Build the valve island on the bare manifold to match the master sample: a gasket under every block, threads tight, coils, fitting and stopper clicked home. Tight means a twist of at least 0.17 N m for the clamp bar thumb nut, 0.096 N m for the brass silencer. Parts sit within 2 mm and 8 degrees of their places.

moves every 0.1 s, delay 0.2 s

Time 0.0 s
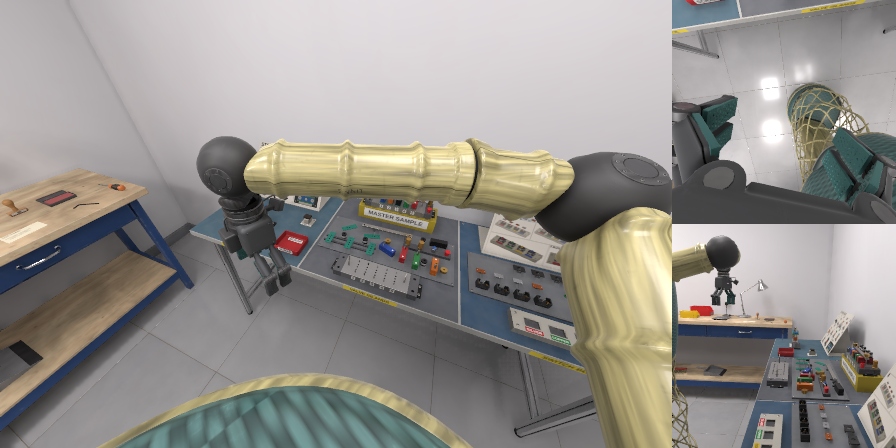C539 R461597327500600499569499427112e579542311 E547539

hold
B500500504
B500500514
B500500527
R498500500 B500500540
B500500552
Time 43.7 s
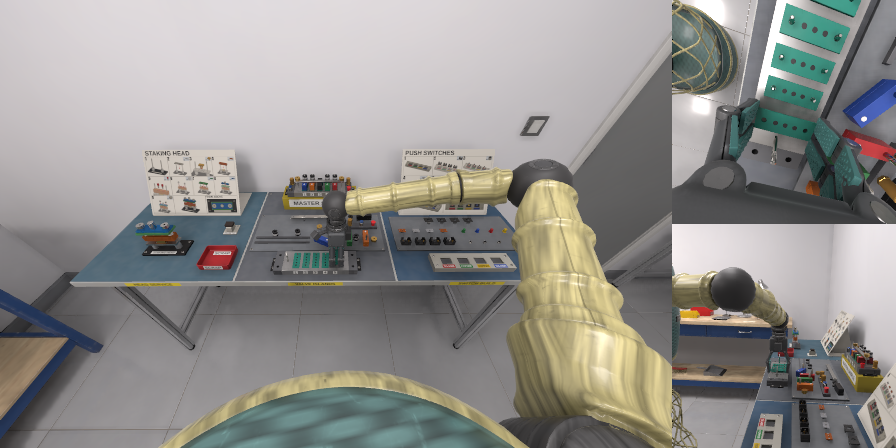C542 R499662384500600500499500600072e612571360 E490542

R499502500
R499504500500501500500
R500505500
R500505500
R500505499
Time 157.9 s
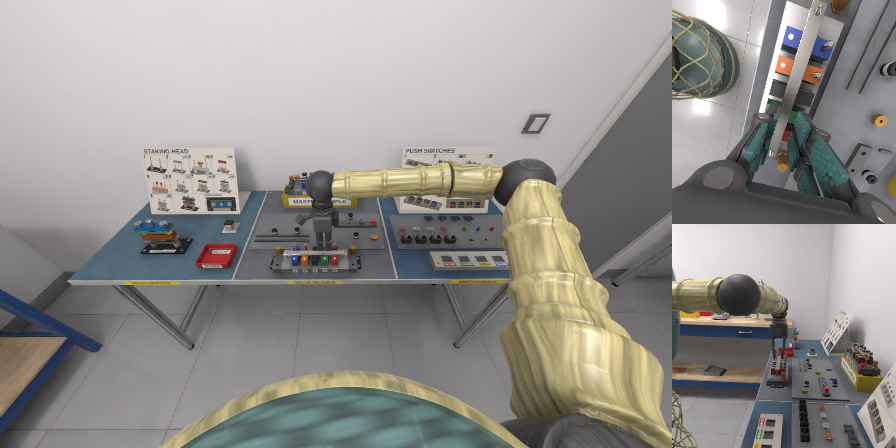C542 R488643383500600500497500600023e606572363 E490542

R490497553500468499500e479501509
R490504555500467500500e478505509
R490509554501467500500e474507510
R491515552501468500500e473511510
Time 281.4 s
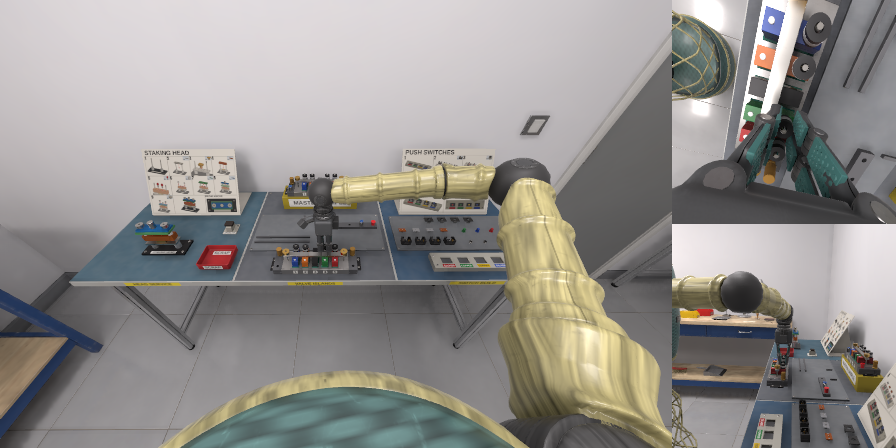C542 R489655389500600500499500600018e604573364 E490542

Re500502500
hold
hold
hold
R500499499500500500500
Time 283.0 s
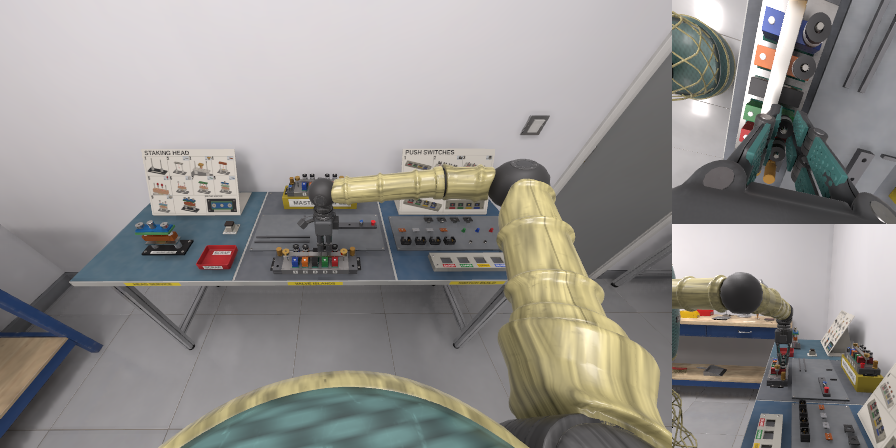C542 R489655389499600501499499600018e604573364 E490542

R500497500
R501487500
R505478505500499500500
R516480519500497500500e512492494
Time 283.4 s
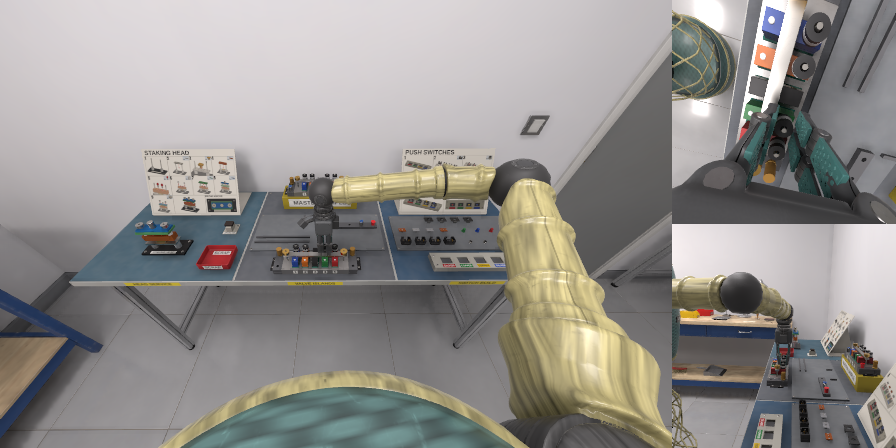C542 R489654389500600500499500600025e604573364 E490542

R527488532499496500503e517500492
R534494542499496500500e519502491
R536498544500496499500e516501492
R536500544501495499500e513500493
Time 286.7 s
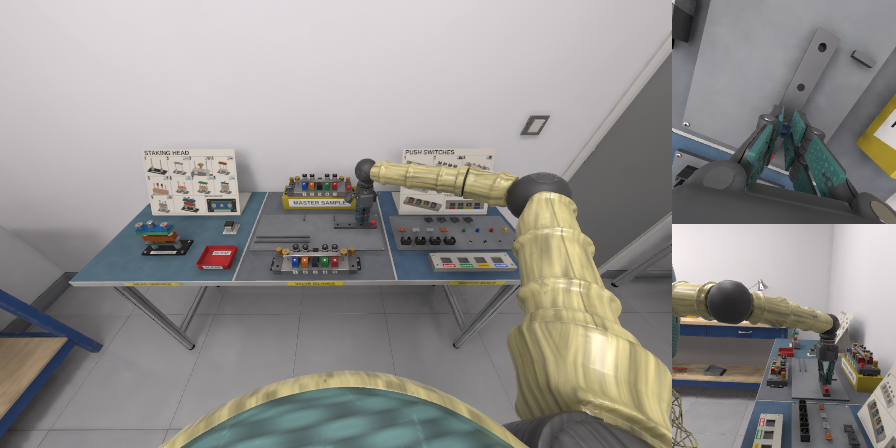C542 R526660434500600500482500598013e616578358 E490542

R458473470499494499500e487488506
R452482466499494500500e481489509
R450489465499493500500e478491510
R449493463500493500500e476496511
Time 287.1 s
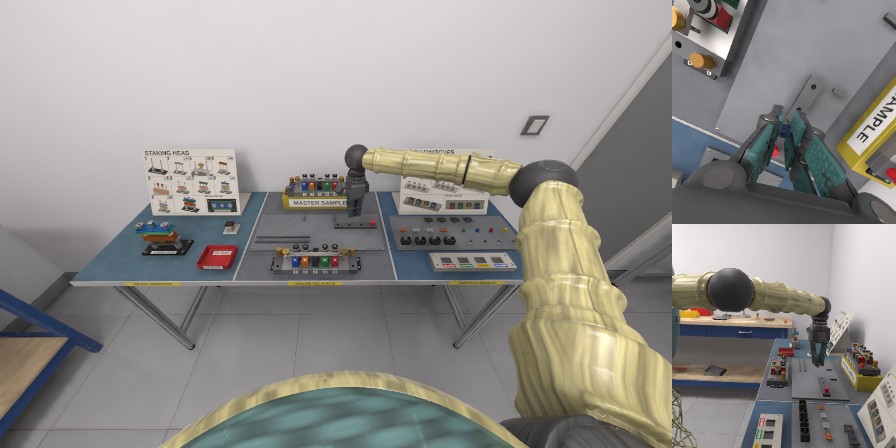C542 R514645426500600501476499597013e613571359 E490542

R449496463500493500500e473499512
R449499464499493500500e471498512
R450500465499493500500e468498512
R449499464500493501500e464497512
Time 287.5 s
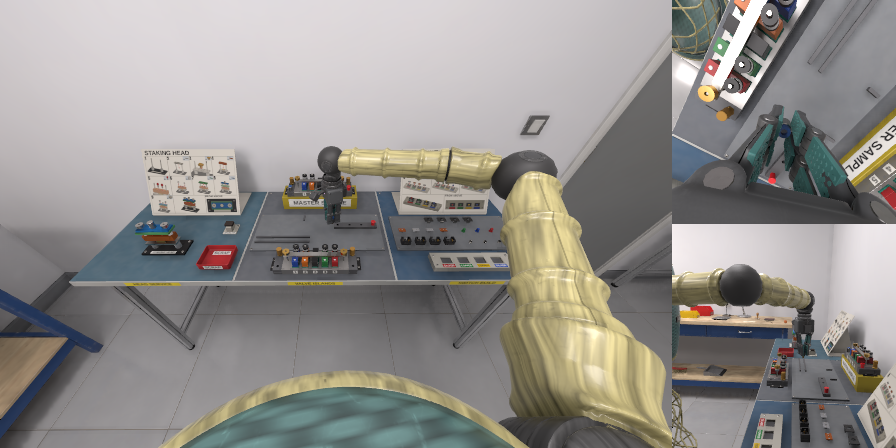C542 R492641410500600501466499594013e602568364 E490542

R449500463500493501500e464498511
R450499463500493500500e460500511
R450501464500493500500e458501510
R450505464500493500500e456503509
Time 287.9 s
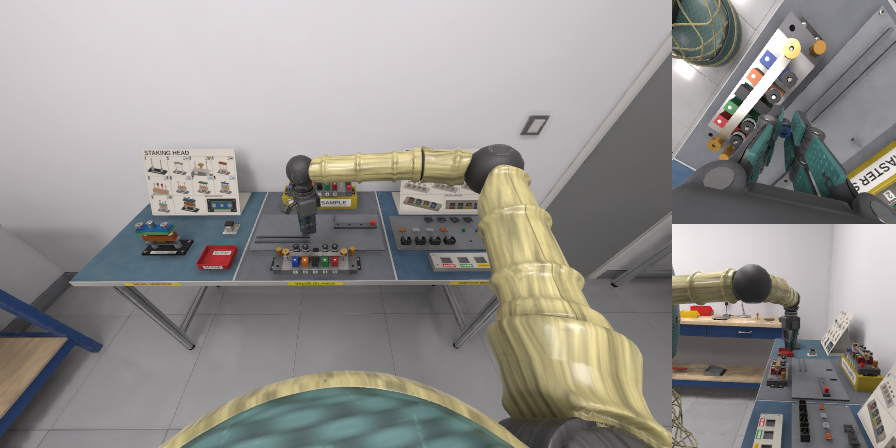C542 R471641394500600500456500590013e587567369 E490542

R454511466499494500500e459504507
R468526477499496501500e469513505
R483541489500498501500e484522503
R495541496500499501500e494524502
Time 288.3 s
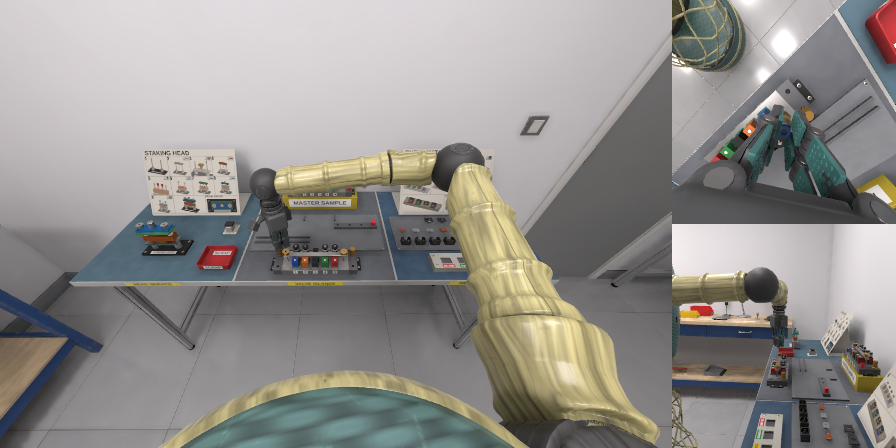C542 R450643379501600500447500585013e568568373 E490542

R500530500e499517501
R500515500e500508501
R500506499
hold
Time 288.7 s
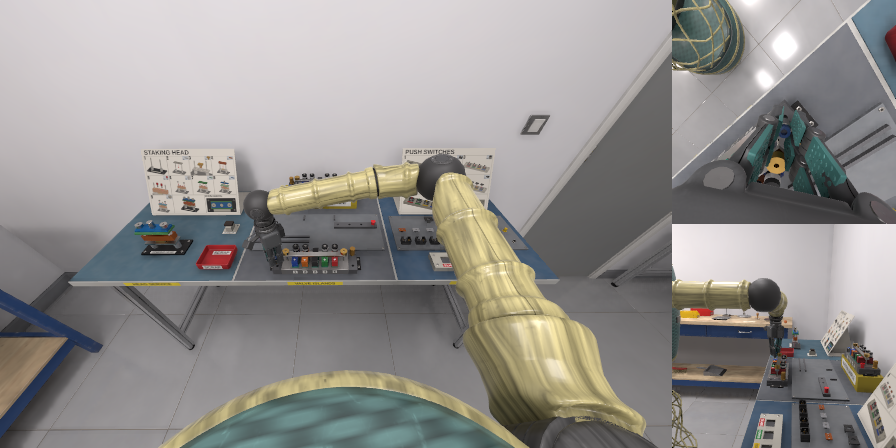C542 R445657376500600500445500584013e563576374 E490542

hold
hold
hold
R500498500
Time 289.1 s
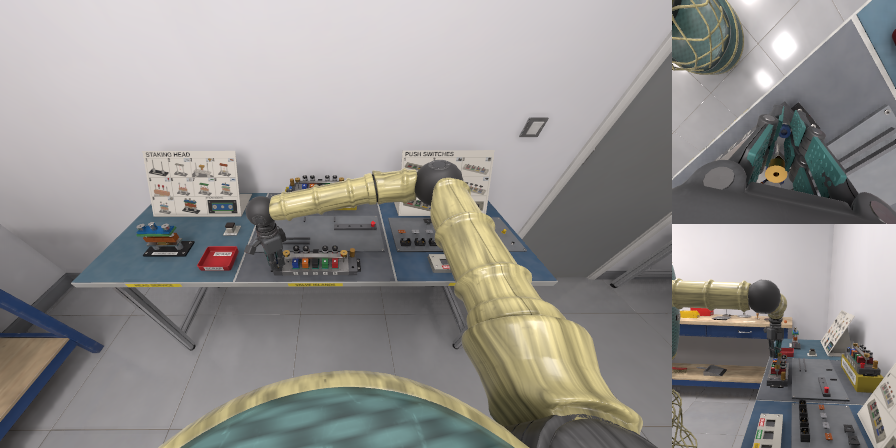C542 R445662376500600500446500584013e563579374 E490542

hold
R500499500
hold
hold
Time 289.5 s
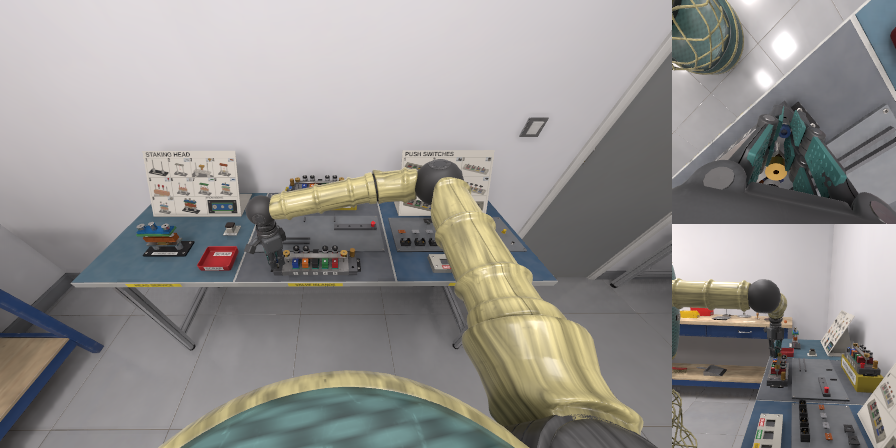C542 R445662376500600500446500584013e563579374 E490542

R500501500
R500503500
R500504501
R500504500
R500505500
R500505500
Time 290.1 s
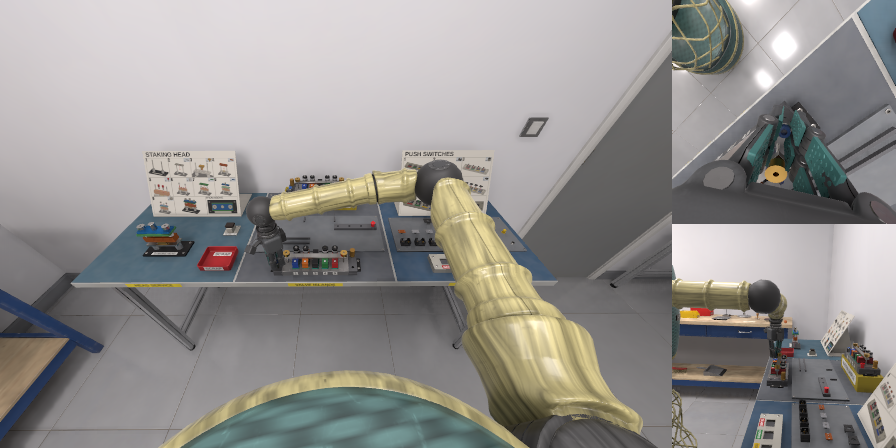C542 R446663376500600500446500584013e563579374 E490542

R500505500
R500505499
R500504499
hold
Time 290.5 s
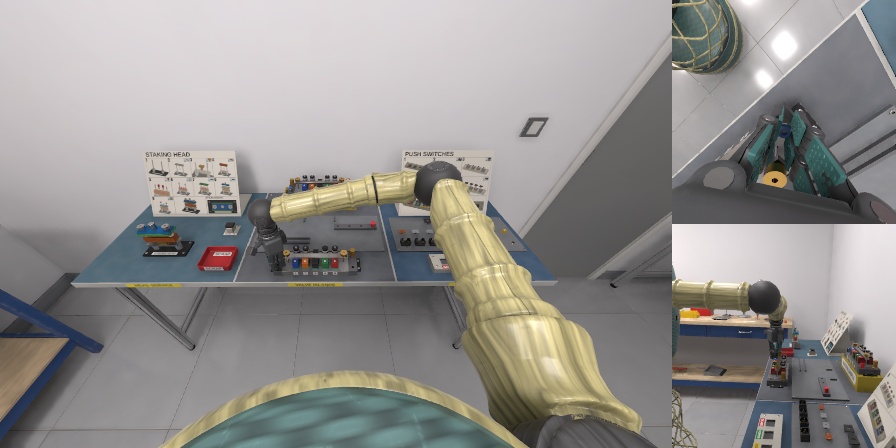C542 R446665376500600500446500584013e563580374 E490542

R500500500
hold
hold
hold
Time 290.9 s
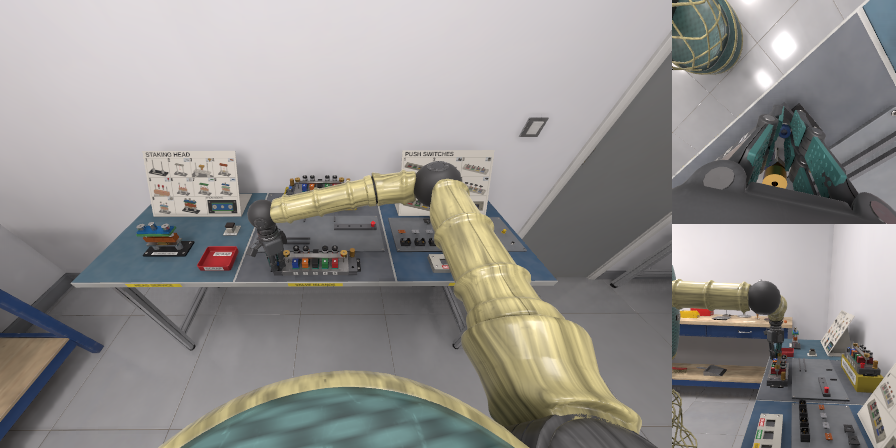C542 R446665376500600500446500584013e563580374 E490542

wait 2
R500504499
R500507499e499507501
R500510500e499509500
R500512500
R500513499
R500514499
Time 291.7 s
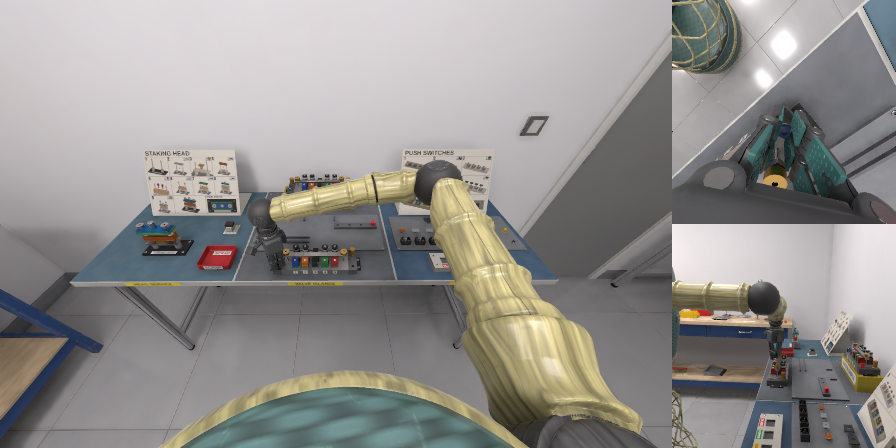C542 R445664377500600501446499584013e562579375 E490542

hold
hold
R500510499
R500505499
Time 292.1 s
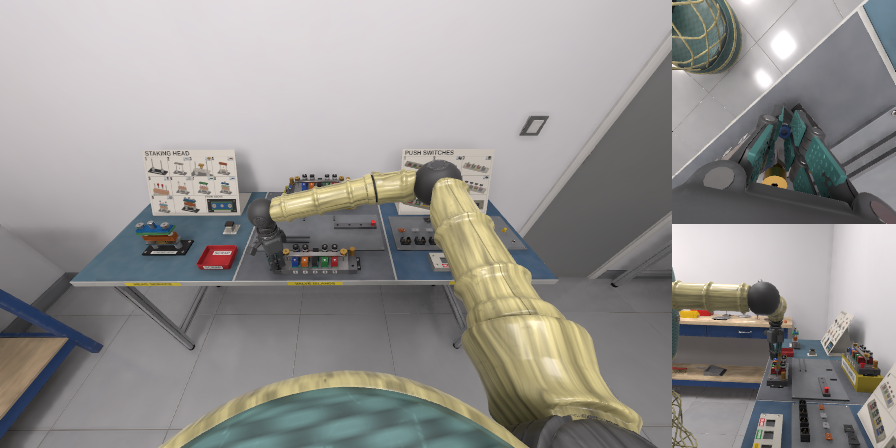C542 R445664377500600501446499584013e562579375 E490542

R500502499
R500499499
R500498499
hold
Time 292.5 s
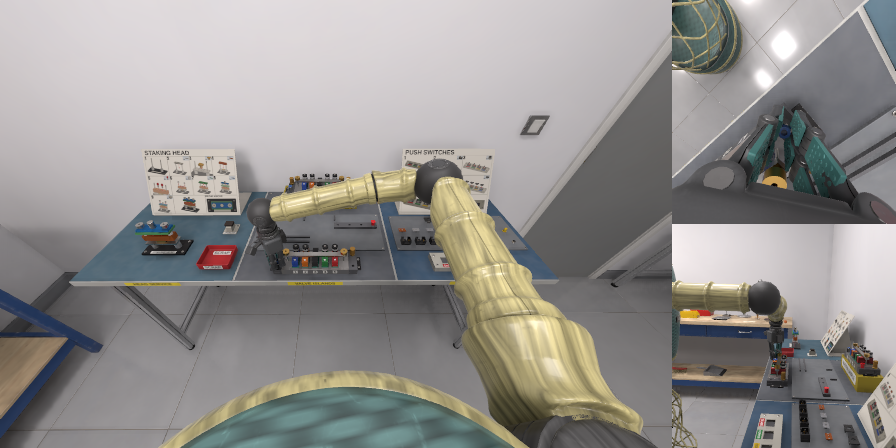C542 R445664376500600500446500584013e563578374 E490542

hold
R500499499500500500500
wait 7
R500500500500500500511
hold
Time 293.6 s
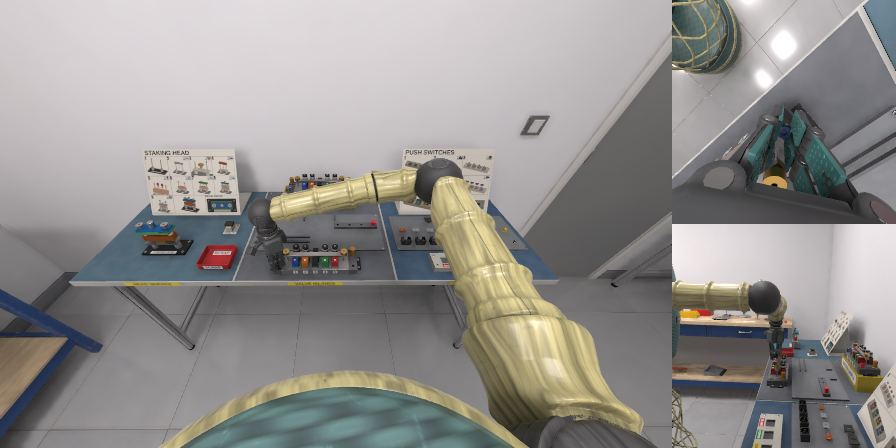C542 R446664376500600500446499584013e563578374 E490542

hold
hold
R500497499
R500487499
R500474500e503487499
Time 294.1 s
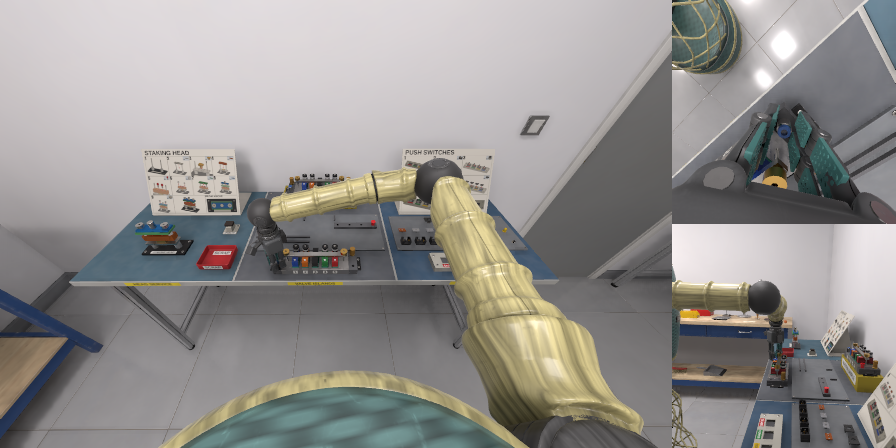C542 R446664377500600500446499584025e563578374 E490542

R502461501e505481499
R508457504499502500500e510479498
R524467515500508500500e524482496
R541485525500513500506e540491493
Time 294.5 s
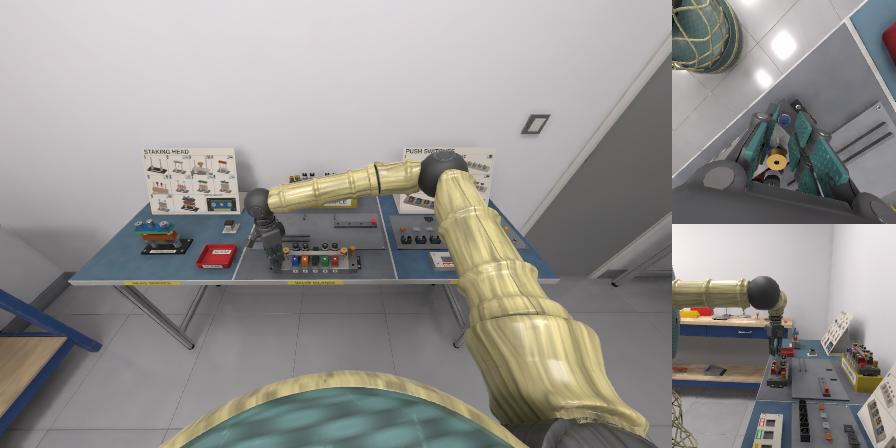C542 R446653376500600500446499584025e564572374 E490542

R549493531499515500500e544497492
R551498532499515500500e543500491
R549500531500515499500e541500490
R548500530500515499500e538501489
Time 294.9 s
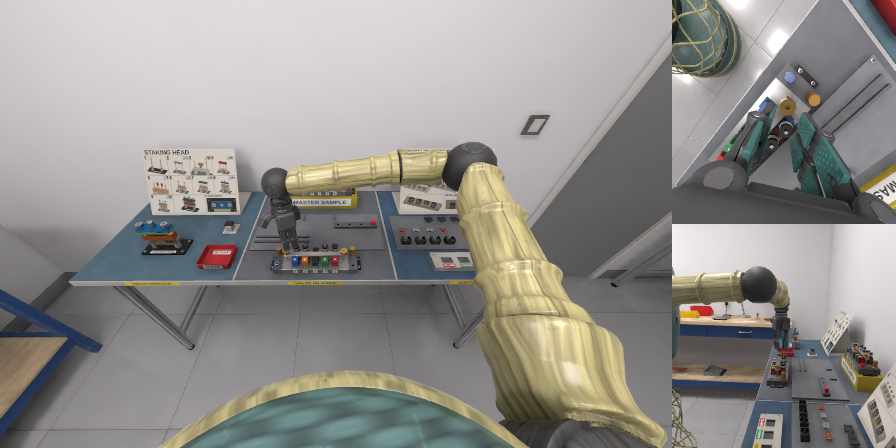C542 R460644386499600500460500592031e579567371 E490542

R549500530500515500500e539500487
R550500530500515500500e535499487
R549499530500515500500e532499487
R548499530500515500500e530501487
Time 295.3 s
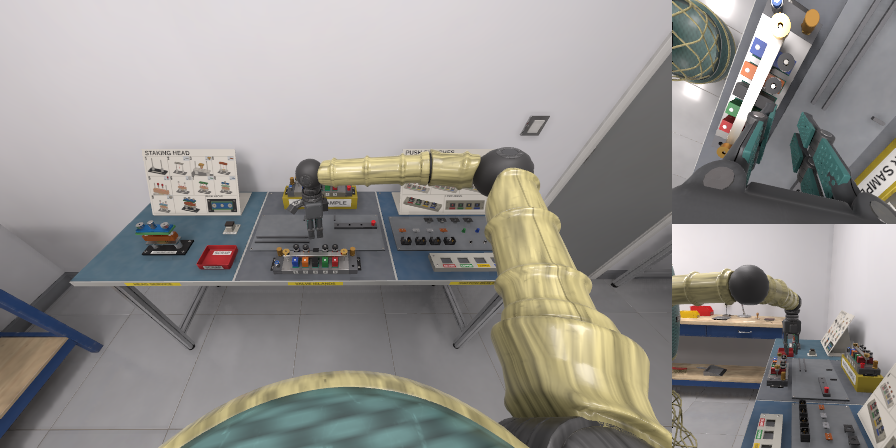C542 R479644398500600500479500598031e597568366 E490542

R549500530500515499500e528502487
R549501530500515499500e526502487
R548502530501515500500e525503487
R548504531501515500500e522503488
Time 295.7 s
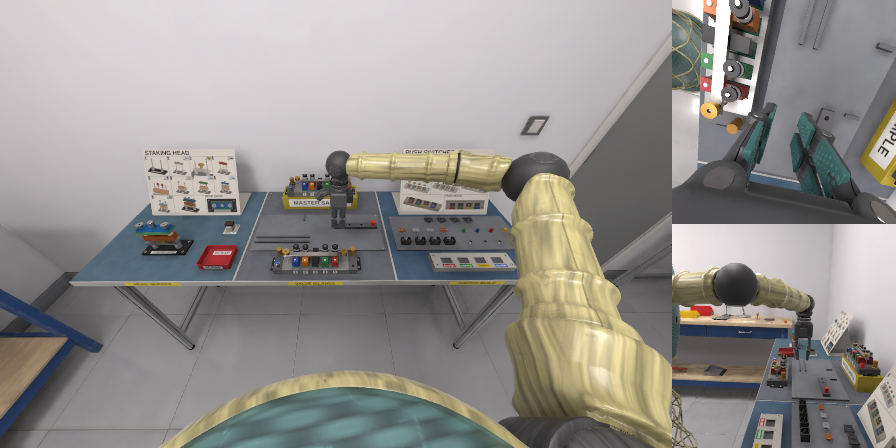C542 R504644413500600500505500600031e610568360 E490542

R548508530500514499500e519504489
R547514529500514499500e517508490
R541522525501513500500e514511492
R532527520501510500500e509512495
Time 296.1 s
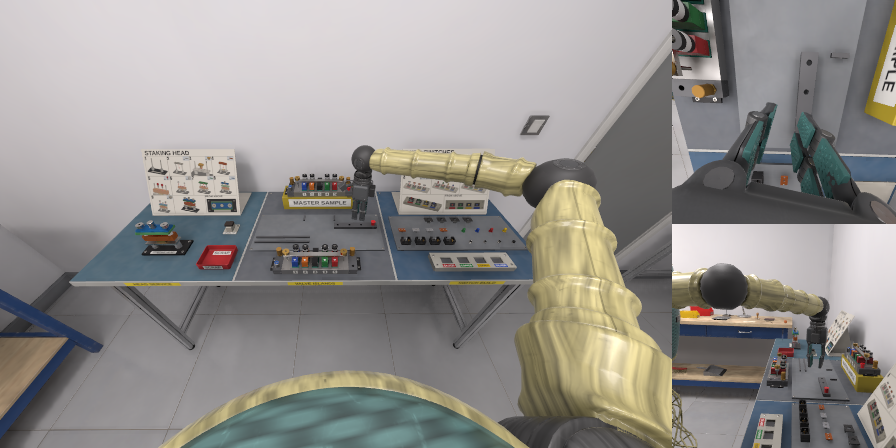C542 R522646424499600500524500597031e620570355 E490542

R519526512500506499500e502511499
R507521505500503499500e499509501
R501511501
hold
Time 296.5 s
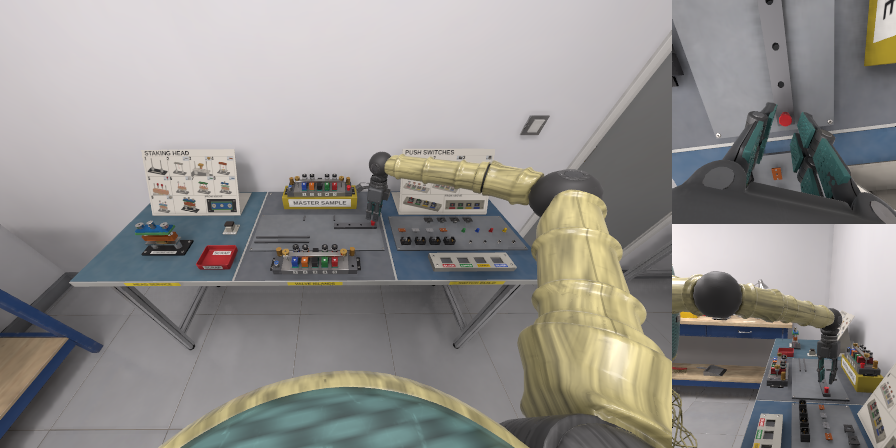C542 R539657435500600499541501591031e623574353 E490542

hold
R499500500
hold
hold
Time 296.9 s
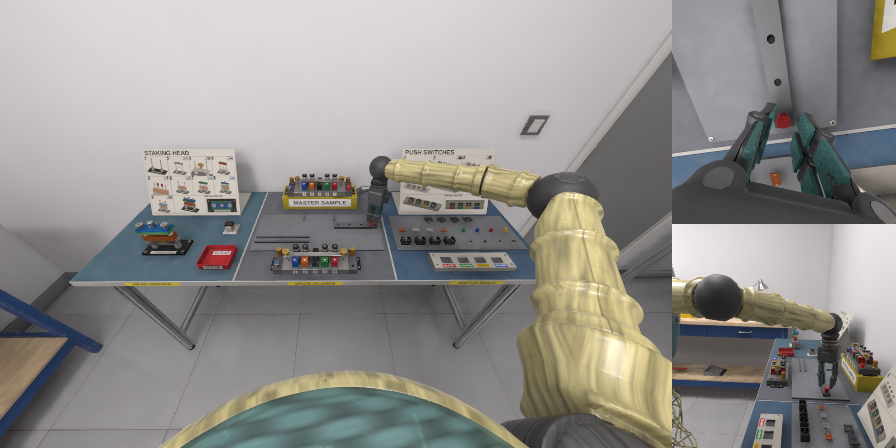C542 R539660435500600500542500591031e623576353 E490542

R498500499
hold
hold
hold
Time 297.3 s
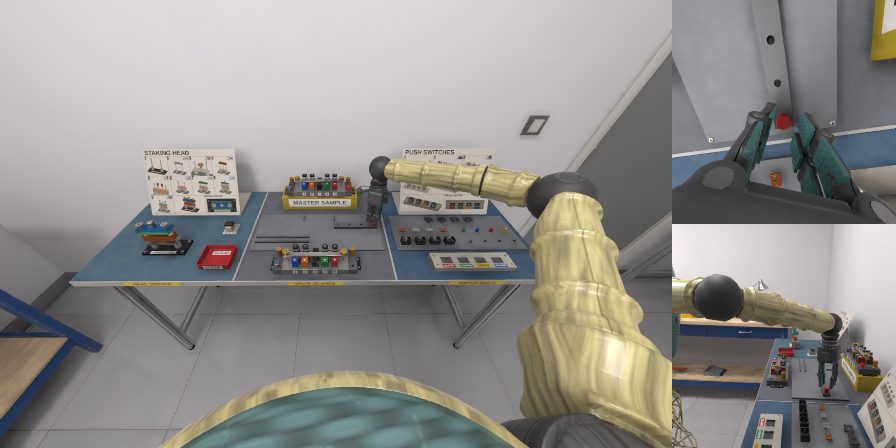C542 R539660435500600500542500591031e623576353 E490542

R500505500
R499511499
R499512499
R500509500
R500504500
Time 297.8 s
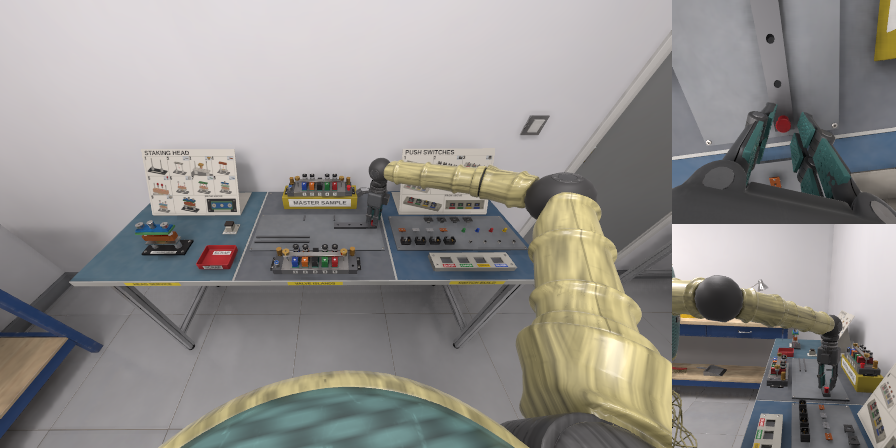C542 R539663435500600500542500591031e623577354 E490542

hold
R499499500501500500477
hold
R500500499
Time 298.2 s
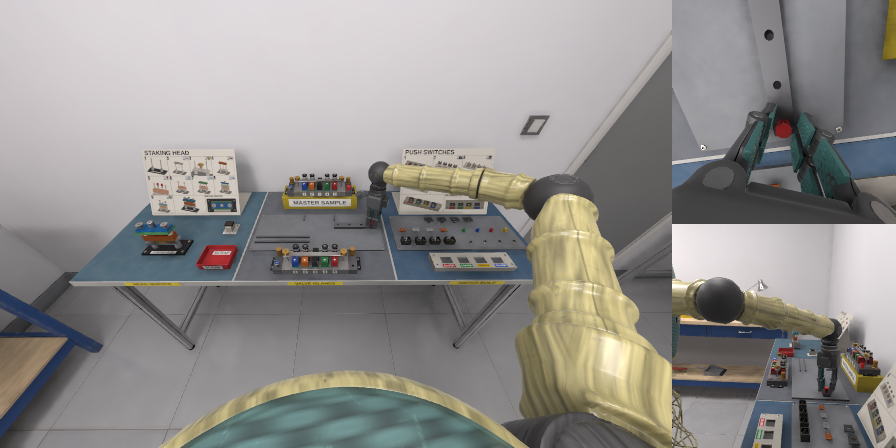C542 R539665435500600500542500591031e622577354 E490542

hold
hold
hold
R499488500e501497499
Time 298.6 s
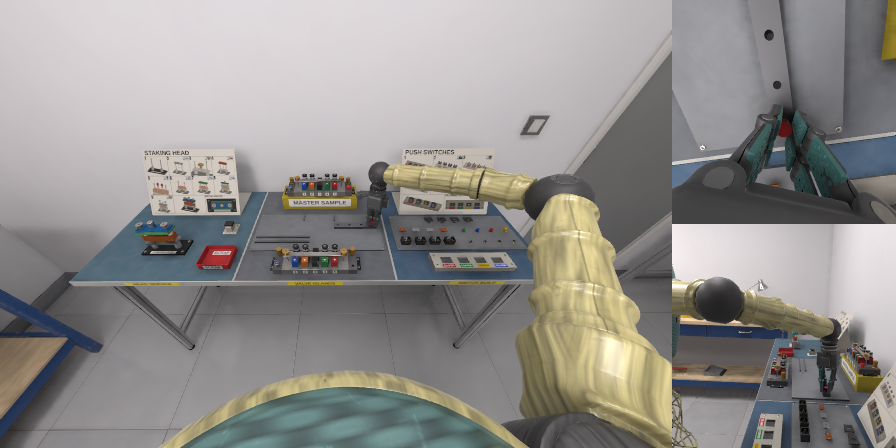C542 R539665435500600501542499591016e623577354 E490542

R499475498e504491497
R495462488e507486495
R489457476500501500500e509482493
R483464462499503500500e511484491
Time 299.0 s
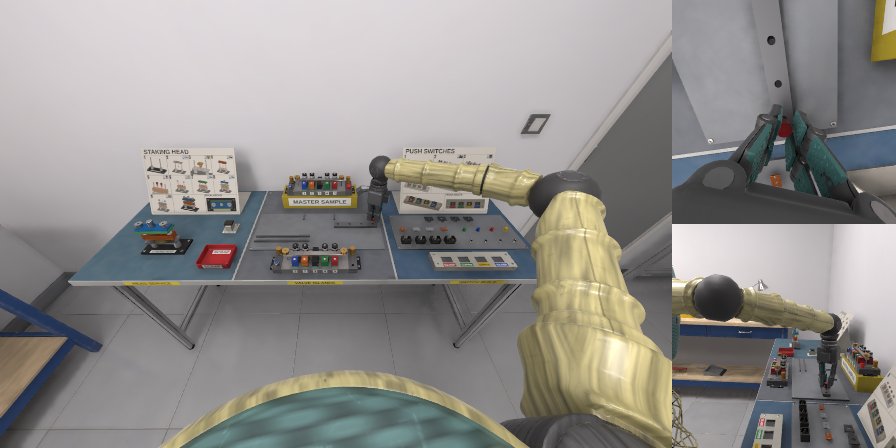C542 R539658434500600501542499591015e624576353 E490542

R479474451499503500500e513489490
R476485445499503500500e510491492
R476492443499504500500e507493494
R475496443499504500500e505497496
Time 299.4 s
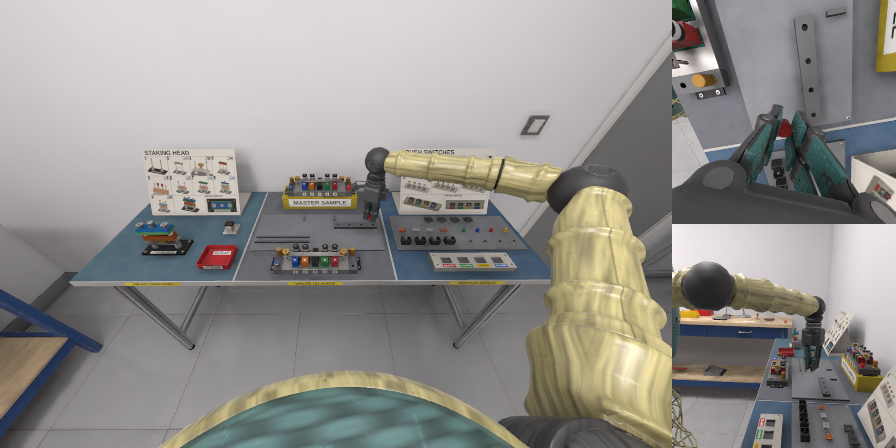C542 R531645417500600501545499589015e629570349 E490542

R475498443499504500500e502497498
R475503443498504501500e500500500
R476508446498503501500e496503503
R482523459499502500500e495507505
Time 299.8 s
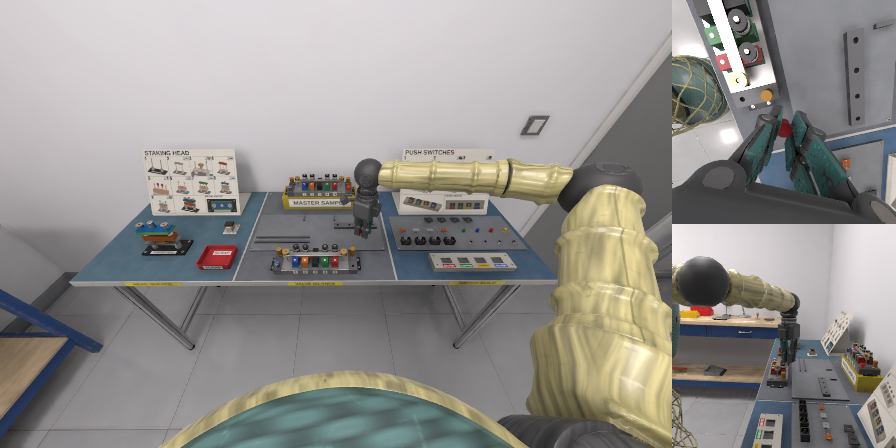C542 R522643395500600502550498587015e631567347 E490542

R488539475e493515507
R494539489499501500500e494518506
R498529497
R500515499
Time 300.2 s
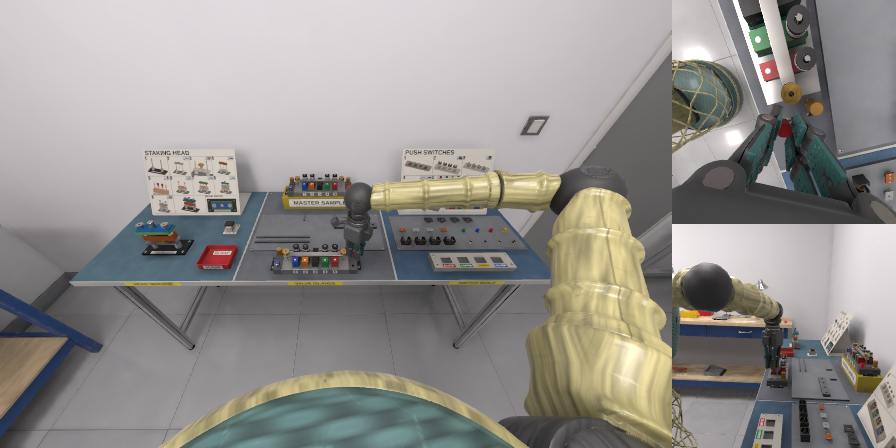C542 R515654377500600500552499585015e629570349 E490542

hold
R500500499
hold
R500500500
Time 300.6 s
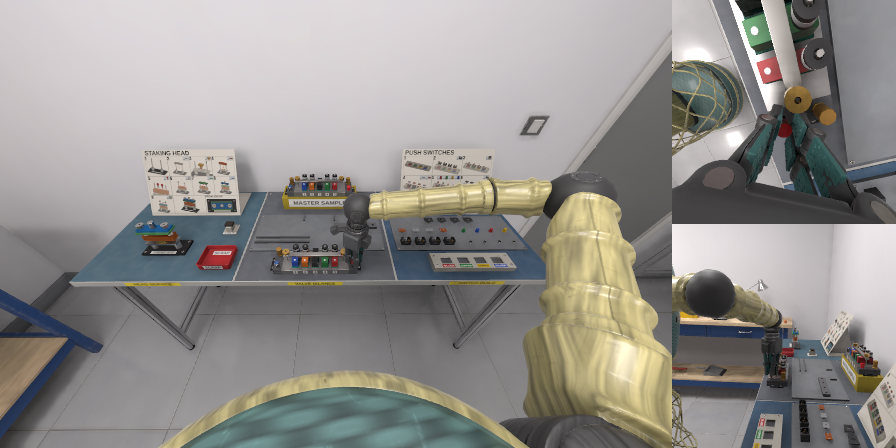C542 R514660377500600500553500585015e628574350 E490542

hold
R499500500
R498503499
R498505498
R499505499
R500504500
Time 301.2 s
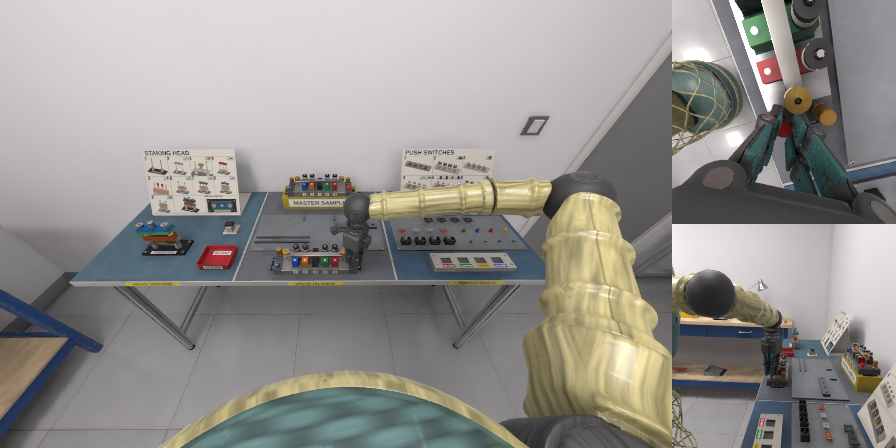C542 R514660377500600500553500585015e628574350 E490542

R500504500
R500505500
R500505500
R500504500
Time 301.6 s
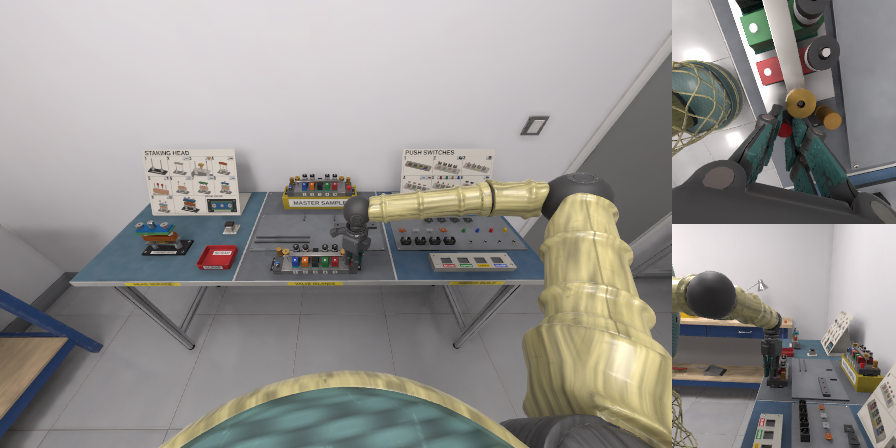C542 R514662377500600500553500585015e628575350 E490542

hold
hold
R500505500
R500507500
R500509500
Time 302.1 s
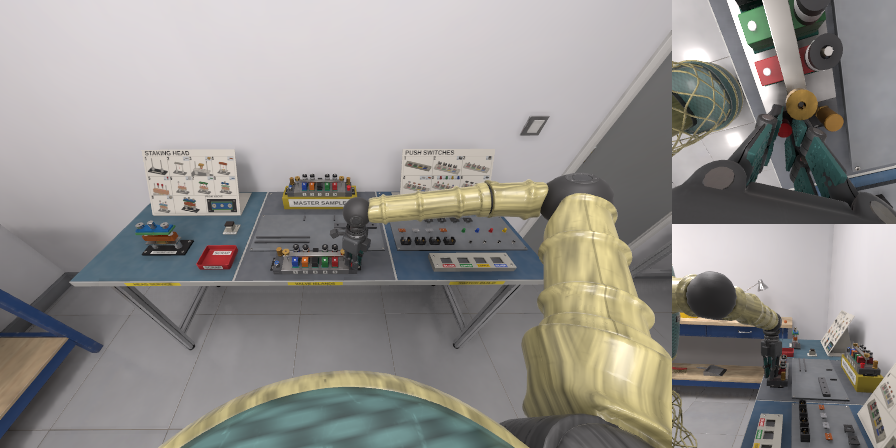C542 R514663377500600501553500585015e628575351 E490542

R500511500
R500512500e501510500
R500513500e499509501
hold
